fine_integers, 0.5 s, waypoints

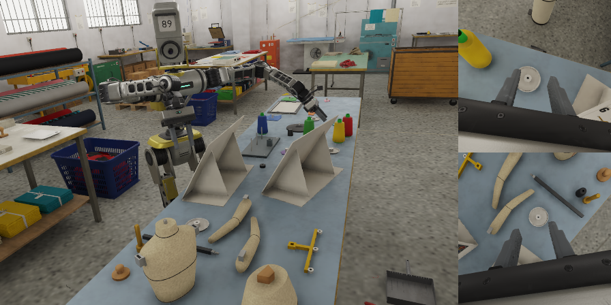R 612 -310 318, 37 -7 -93, -18 -98 0, 44. L 513 589 190, 55 38 -74, 56 -83 0, 44. Base. Camera 1581 -849 712, -74 56 -37, 62 78 -6
61195,-30987,31807,30390,-2823,5893,4378,51273,58929,19044,-26288,-8118,-10059,4375,0,0,0

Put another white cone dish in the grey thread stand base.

61425,-30902,17175,30421,-2707,5880,4378,51084,59117,7356,-26245,-8194,-10064,4375,-1,-1,0
